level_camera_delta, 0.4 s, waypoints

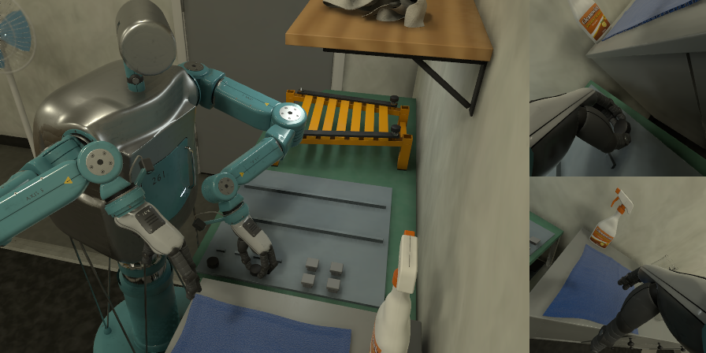R -169 590 565, 0 100 0, 80 0 -60, 96, tips 15 -12 123, 21 106 124, 4 106 125. L -28 825 804, 0 100 0, -85 0 53, 21, tips 15 -29 124, 24 -65 125, 6 -64 125. Base. Camera 852, 0 57 82, 100 1 0

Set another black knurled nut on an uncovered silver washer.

R500500500i500500500 L511448520500496500485t502484495i498508498m500507497
